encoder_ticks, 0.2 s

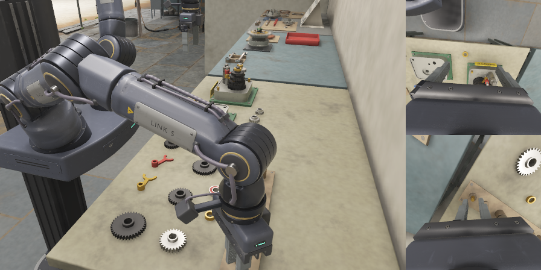R joints 20 59 6 38 -25 77 -53, 631 -422 905, 0 0 -100, -64 77 0, 24. L joints -5 -13 -22 113 -25 74 -11, 283 377 1068, 0 0 -100, 0 100 0, 110. Torso joints 518. Base. Camera 679 -784 1358, -25 84 -49, 96 29 0
2275,2722,2114,2485,1766,2928,1449,24,1991,1904,1800,3333,1765,2894,1926,110,518,0,0,2048

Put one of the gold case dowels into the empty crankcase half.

2280,2736,2112,2487,1766,2912,1450,24,1991,1904,1800,3333,1765,2893,1926,110,518,0,0,2048
